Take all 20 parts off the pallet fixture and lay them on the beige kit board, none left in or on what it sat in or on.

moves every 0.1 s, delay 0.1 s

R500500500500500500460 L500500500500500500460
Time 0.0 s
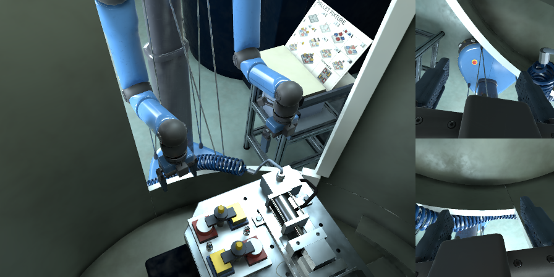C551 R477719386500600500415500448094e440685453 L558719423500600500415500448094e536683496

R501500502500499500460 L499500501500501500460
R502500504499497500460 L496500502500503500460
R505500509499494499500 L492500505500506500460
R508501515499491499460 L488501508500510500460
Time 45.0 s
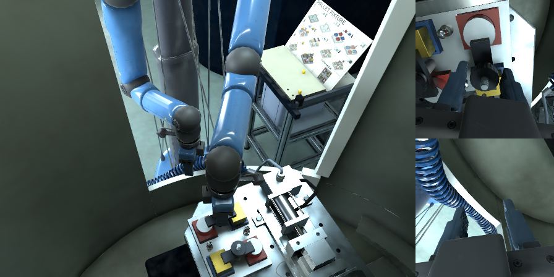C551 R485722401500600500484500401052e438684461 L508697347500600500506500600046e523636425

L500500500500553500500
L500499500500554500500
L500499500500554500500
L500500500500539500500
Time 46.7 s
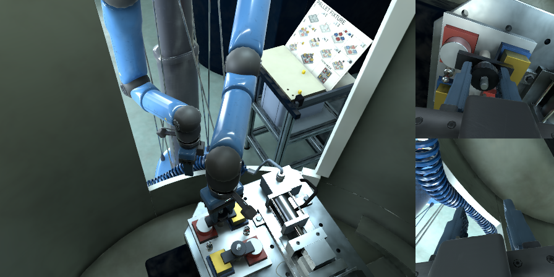C551 R485722401500600500484500401052e438684461 L508697347500600500583500556036e523636425

L500499500500446500500
L500499500500446500500
L500499500500446500500
L500499500500446500500
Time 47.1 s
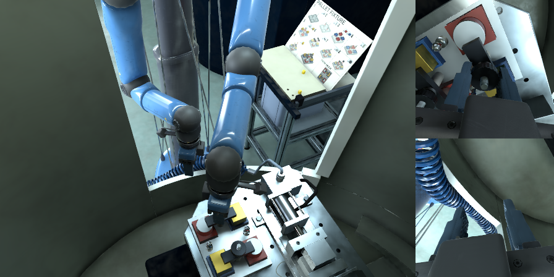C551 R485722401500600500484500401052e438684461 L508697347500600500515500599036e523636425

L500499500500446500500
L500499500500446500500
L500499500500446500500
L500499500500446500500
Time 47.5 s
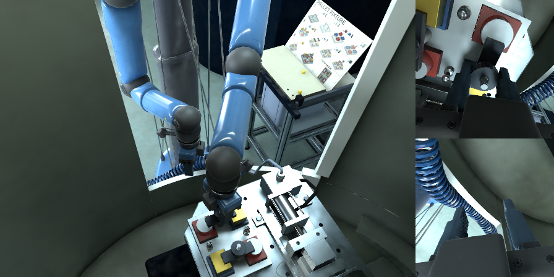C551 R485722401500600500484500401052e438684461 L508697347500600500437500577036e524636425

L500499500500446500500
L500499500500446500500
L500499500500446500500
L500499500500446499500
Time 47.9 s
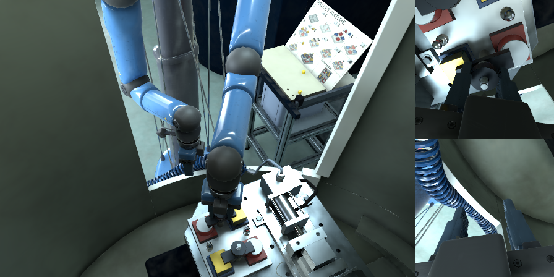C551 R485722401500600500484500401052e438684461 L508697347500600500400500505036e524636425

L500499500500446499500
L500499500500446500500
L500500500500446500500
L500500500500446500500
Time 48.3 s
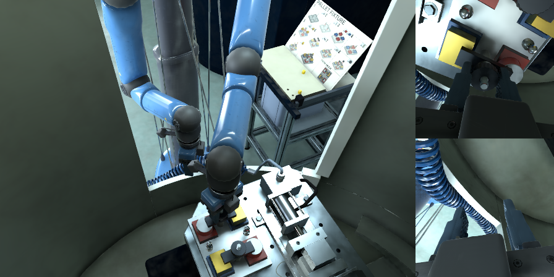C551 R485722401500600500484500401052e438684461 L508697347500600500429500430036e524636425

L500499500500446500500
L500499500500447500500
L500499500500446500500
L500499500500446500500
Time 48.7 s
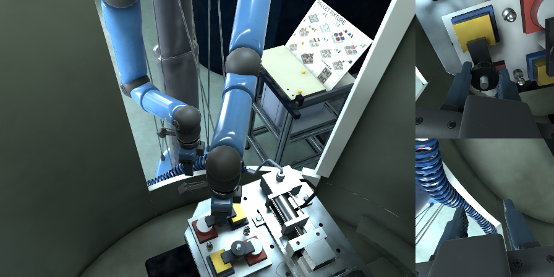C551 R485722401500600500484500401052e438684461 L508697347500600500515500401036e524637425

L500499500500446500500
L500499500500446500500
L500499500500447500514
L500500500500461500511
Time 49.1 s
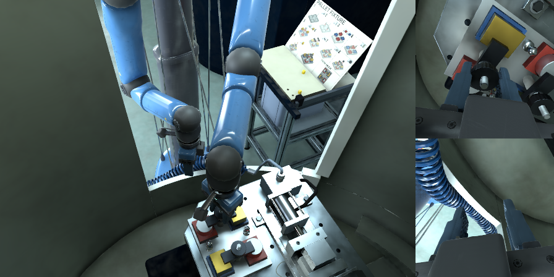C551 R485722401500600500484500401052e438684461 L508697347500600500577500436036e524637425

L500500500500483500500
L500500500500496500500
hold
hold
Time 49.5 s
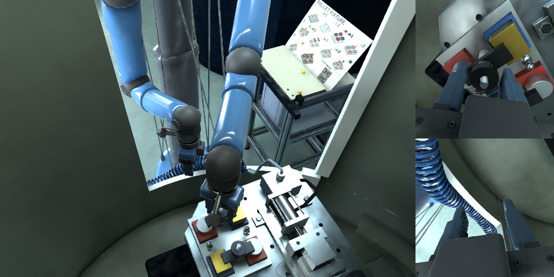C551 R485722401500600500484500401052e438684461 L508697347500600500590500457047e524637425

hold
L500499501500514500500
L500499500500537500500
L500500500500550500500
L500500500500553500500
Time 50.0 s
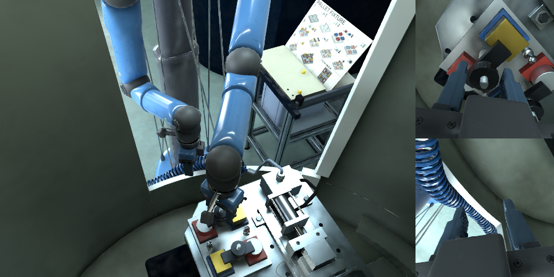C551 R485722401500600500484500401052e438684461 L508697347500600500576500435047e524637425

L500500500500554500500
L500500500500554500500
L500499501500554500500
L500499501500554500500
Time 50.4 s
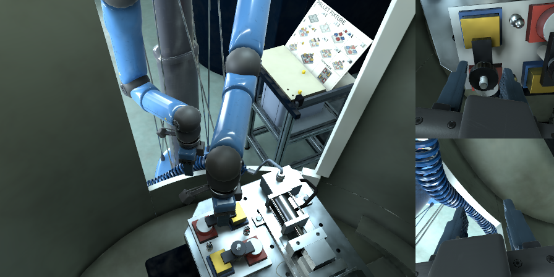C551 R485722401500600500484500401052e438684461 L508697347500600500503500400047e524636425

L500500500500554500500
L500500500500554500500
L500500500500554500500
L500500500500553500500
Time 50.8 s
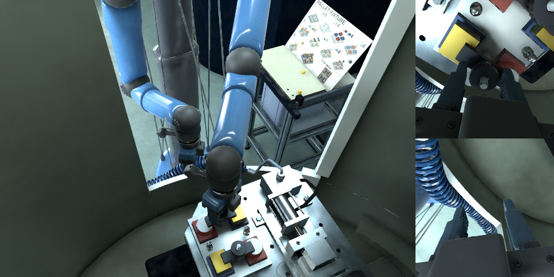C551 R485722401500600500484500401052e438684461 L508697347500600500428500431047e524637425

L500499500500553500500
L500499501500554500500
L500500501500554499500
L500500500500554499500
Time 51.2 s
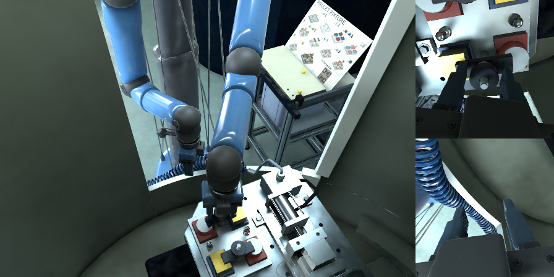C551 R485722401500600500484500401052e438684461 L508697347500600500400500506047e524637425

L500499500500554500500
L500499500500553500500
L500500500500554500500
L500500500500554500500
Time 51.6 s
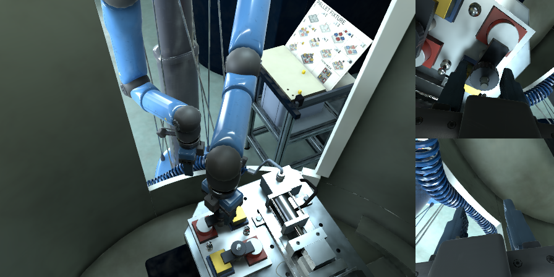C551 R485722401500600500484500401052e438684461 L508697347500600500437500578047e524637425

L500500500500554500500
L500500500500554500500
L500499501500553500500
L500499501500553500500
